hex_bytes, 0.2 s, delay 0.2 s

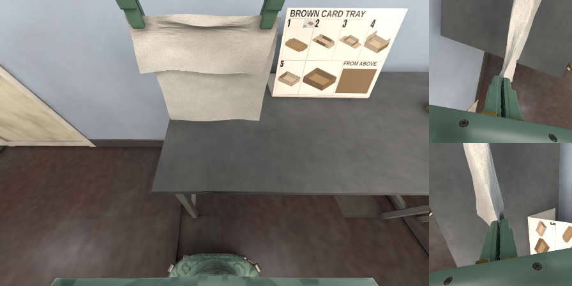R 84 68 295, -2 94 34, -4 -34 94, 2. L -121 65 288, -1 94 34, 2 34 -94, 2. Base. Head 0 54. Camera 399, 0 81 58, 100 0 0

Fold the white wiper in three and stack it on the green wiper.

800800800800800800FFF800800800800800800FFF8006D0800800800
